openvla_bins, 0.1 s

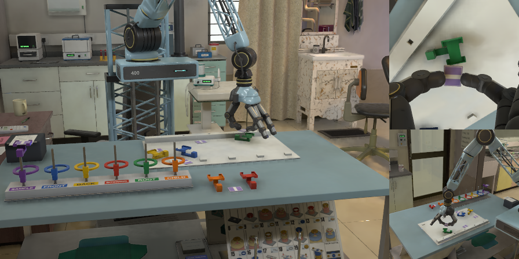R 193 2 1714, 3 97 26, 78 14 -61, 23, tips 0 -26 158, 30 112 167, 0 20 160, -30 112 167. Base. Camera 524, -1 -96 -27

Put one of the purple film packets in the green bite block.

132 128 133 128 115 125 14 128 128 128 128 126 129 128 128 128 128 126 129 128 128 128
